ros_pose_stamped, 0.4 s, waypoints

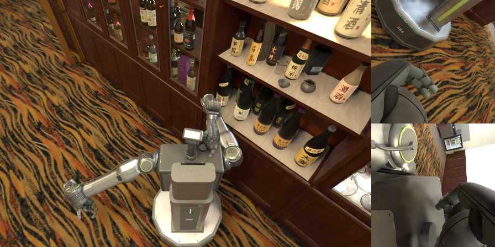R 105 -73 1047, -34 54 -77, -87 -50 3, 83, tips 18 -13 147, 18 124 148, 8 52 89, -12 48 79, -25 47 71. L -137 701 527, -97 -15 -20, -24 79 56, 70, tips 18 -12 148, 28 -99 149, 8 -99 149, -12 -48 78, -26 -46 71. Camera -557 69 2110, 62 -3 -79, -1 -100 3
right_pose: {position: {x: 0.1047, y: -0.0725, z: 1.0466}, orientation: {x: -0.811, y: 0.474, z: 0.303, w: 0.159}}
right_gripper: {position: 0.0832}
right_thumb: {thumb_x: 0.0178, thumb_y: -0.0129, thumb_z: 0.1469}
right_index: {index_x: 0.0183, index_y: 0.1241, index_z: 0.1476}
right_middle: {middle_x: 0.0075, middle_y: 0.0520, middle_z: 0.0886}
right_ring: {ring_x: -0.0118, ring_y: 0.0475, ring_z: 0.0788}
right_little: {little_x: -0.0253, little_y: 0.0467, little_z: 0.0713}
left_pose: {position: {x: -0.1375, y: 0.7010, z: 0.5269}, orientation: {x: 0.288, y: -0.721, z: -0.143, w: 0.614}}
left_gripper: {position: 0.0696}
left_thumb: {thumb_x: 0.0177, thumb_y: -0.0119, thumb_z: 0.1481}
left_index: {index_x: 0.0283, index_y: -0.0993, index_z: 0.1491}
left_middle: {middle_x: 0.0077, middle_y: -0.0992, middle_z: 0.1490}
left_ring: {ring_x: -0.0120, ring_y: -0.0477, ring_z: 0.0782}
left_little: {little_x: -0.0255, little_y: -0.0465, little_z: 0.0709}

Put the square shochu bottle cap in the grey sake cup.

right_pose: {position: {x: 0.1047, y: -0.0725, z: 1.0466}, orientation: {x: -0.812, y: 0.472, z: 0.308, w: 0.153}}
right_gripper: {position: 0.0679}
right_thumb: {thumb_x: 0.0179, thumb_y: -0.0037, thumb_z: 0.1480}
right_index: {index_x: 0.0178, index_y: 0.1117, index_z: 0.1489}
right_middle: {middle_x: 0.0075, middle_y: 0.0515, middle_z: 0.0893}
right_ring: {ring_x: -0.0119, ring_y: 0.0475, ring_z: 0.0787}
right_little: {little_x: -0.0247, little_y: 0.0461, little_z: 0.0722}
left_pose: {position: {x: -0.1381, y: 0.7008, z: 0.5269}, orientation: {x: 0.289, y: -0.721, z: -0.143, w: 0.613}}
left_thumb: {thumb_x: 0.0178, thumb_y: -0.0116, thumb_z: 0.1481}
left_index: {index_x: 0.0283, index_y: -0.0988, index_z: 0.1491}
left_middle: {middle_x: 0.0077, middle_y: -0.0987, middle_z: 0.1491}
left_ring: {ring_x: -0.0121, ring_y: -0.0477, ring_z: 0.0784}
left_little: {little_x: -0.0249, little_y: -0.0466, little_z: 0.0713}
